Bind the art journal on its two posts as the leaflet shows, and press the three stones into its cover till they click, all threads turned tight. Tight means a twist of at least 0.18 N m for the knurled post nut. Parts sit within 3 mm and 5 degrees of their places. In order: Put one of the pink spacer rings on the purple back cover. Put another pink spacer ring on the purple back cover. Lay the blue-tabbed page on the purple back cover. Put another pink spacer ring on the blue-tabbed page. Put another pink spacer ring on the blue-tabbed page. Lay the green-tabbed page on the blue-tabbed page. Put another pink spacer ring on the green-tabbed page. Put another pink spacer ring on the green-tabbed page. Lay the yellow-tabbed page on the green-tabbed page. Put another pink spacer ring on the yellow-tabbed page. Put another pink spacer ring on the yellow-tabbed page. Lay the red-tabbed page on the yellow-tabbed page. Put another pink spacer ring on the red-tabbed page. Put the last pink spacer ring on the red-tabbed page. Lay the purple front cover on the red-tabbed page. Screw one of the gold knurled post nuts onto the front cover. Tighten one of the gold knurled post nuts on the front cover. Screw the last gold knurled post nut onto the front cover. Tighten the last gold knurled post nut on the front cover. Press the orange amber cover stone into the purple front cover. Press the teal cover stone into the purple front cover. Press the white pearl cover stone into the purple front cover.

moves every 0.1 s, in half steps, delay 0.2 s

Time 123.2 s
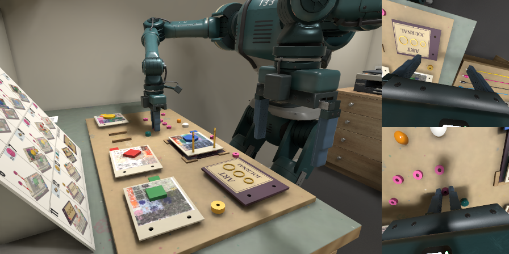C520 R470574448500600500544500410017e463486515 L540544337500600500544500410110e614485336

R529458452
R540466431
R546470420
R548474418
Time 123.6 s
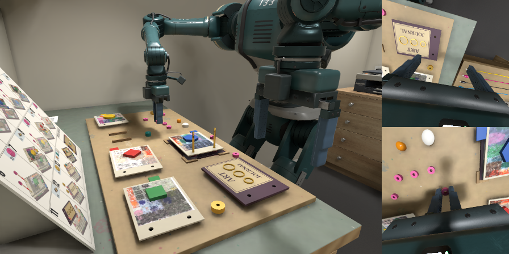C520 R474565441500600500544500410017e463483512 L540544337500600500544500410110e614485336

R548476418e515492419
R548474418e522488416
R548474418
R550474416
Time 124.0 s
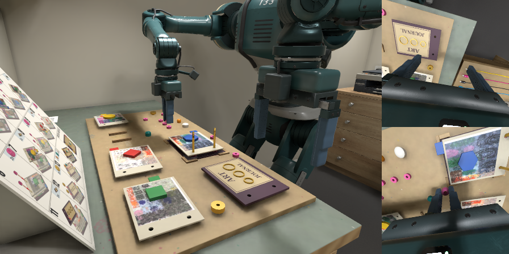C520 R484559423500600500544500410017e466481494 L540544337500600500544500410110e614484336

R548474418
R548476420
R545476423
R537480439
